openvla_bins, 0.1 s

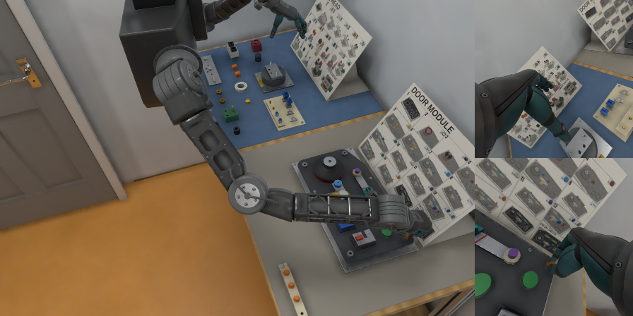R 493 219 1113, 10 64 76, 96 -27 10, 0, tips 16 36 125, 16 58 126, 7 45 62, -10 43 56. L 191 -471 1466, 8 64 76, -99 -2 13, 96, tips 15 12 123, 21 -106 124, 4 -106 125, -13 -107 122. Base. Camera 1097, -8 -63 -77

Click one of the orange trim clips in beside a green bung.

128 130 130 128 128 128 0 128 128 128 128 128 128 128 128 128 128 128 128 128 128 128 128 128 128 255 128 128 128 128 128 128 128 128 128 128 128 128 128 128 128
